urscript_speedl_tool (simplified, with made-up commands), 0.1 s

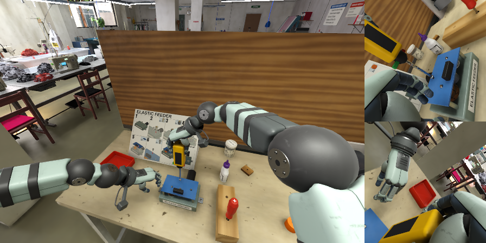R -16 406 397, 0 100 1, -98 0 22, 35, tips 12 10 104, 17 58 105, 3 59 105, -11 59 102. L -116 537 330, 14 99 9, -81 17 -56, 30, tips 13 -18 104, 20 -61 105, 5 -61 105, -8 -34 56. Base. Camera 673, 0 56 83, 100 0 0

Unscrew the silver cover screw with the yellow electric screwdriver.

right: speedl(in_tool([0.000, 0.000, 0.000, 0.00, 0.00, 0.00]), a=5)
right: rq_move(189)
right: set_thumb([0.000, 0.000, 0.000])
right: set_index([0.000, 0.000, 0.000])
right: set_middle([0.000, 0.000, 0.000])
right: set_ring([0.000, 0.000, 0.000])
left: speedl(in_tool([0.000, 0.000, 0.000, 0.00, 0.00, 0.00]), a=5)
left: rq_move(158)
left: set_thumb([0.000, 0.000, 0.000])
left: set_index([0.000, 0.000, 0.000])
left: set_middle([0.000, 0.000, 0.000])
left: set_ring([0.000, 0.000, 0.000])
set_base([0.000, 0.000, 0.00])
